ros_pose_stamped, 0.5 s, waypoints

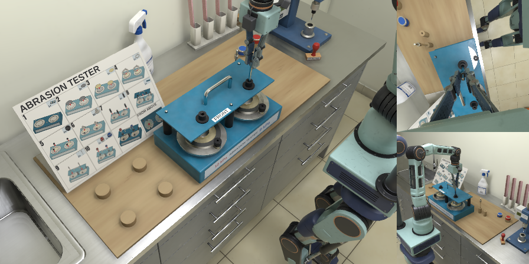R 431 140 285, 0 -1 -100, -100 1 0, 15. Base. Camera -91 887 1002, 46 -46 -76, -70 -72 1
pose: {position: {x: 0.4305, y: 0.1396, z: 0.2847}, orientation: {x: 0.704, y: -0.710, z: 0.001, w: 0.004}}
gripper: {position: 0.0146}
base: {forward: 0.0000, left: 0.0000, turn_left: 0.000}

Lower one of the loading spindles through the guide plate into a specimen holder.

pose: {position: {x: 0.4305, y: 0.1396, z: 0.2583}, orientation: {x: 0.704, y: -0.710, z: 0.001, w: 0.004}}
gripper: {position: 0.0000}
